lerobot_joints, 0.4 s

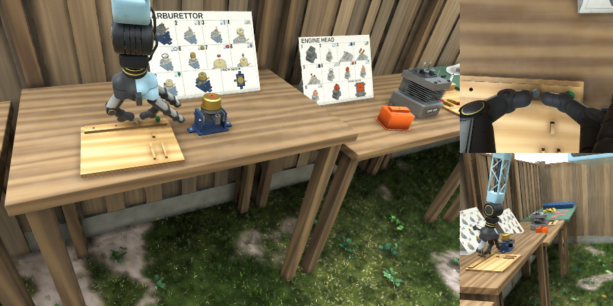R joints 22 78 7 87 -17 -3 82, 794 -183 40, 34 2 -94, 5 -100 0, 14, tips 0 -20 158, 30 124 157, 0 17 160, -30 122 159. Torso joints 903. Camera -36 -156 503, 76 -30 -58, -31 -95 9
{"j1.pos": 22.0, "j2.pos": 77.6, "j3.pos": 7.5, "j4.pos": 86.7, "j5.pos": -16.5, "j6.pos": -2.8, "j7.pos": 82.1, "grip.pos": 9, "thumb_x.pos": 0.0, "thumb_y.pos": -19.7, "thumb_z.pos": 157.7, "index_x.pos": 30.3, "index_y.pos": 124.4, "index_z.pos": 157.1, "middle_x.pos": 0.0, "middle_y.pos": 17.5, "middle_z.pos": 160.0, "ring_x.pos": -30.3, "ring_y.pos": 122.4, "ring_z.pos": 159.1, "t1.pos": 902.6}

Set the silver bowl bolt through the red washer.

{"j1.pos": 22.0, "j2.pos": 78.4, "j3.pos": 7.4, "j4.pos": 86.1, "j5.pos": -16.5, "j6.pos": -3.1, "j7.pos": 82.0, "grip.pos": 9, "thumb_x.pos": 0.0, "thumb_y.pos": -20.3, "thumb_z.pos": 158.0, "index_x.pos": 30.3, "index_y.pos": 124.5, "index_z.pos": 156.9, "middle_x.pos": 0.0, "middle_y.pos": 18.0, "middle_z.pos": 160.1, "ring_x.pos": -30.3, "ring_y.pos": 125.6, "ring_z.pos": 155.9, "t1.pos": 902.7}
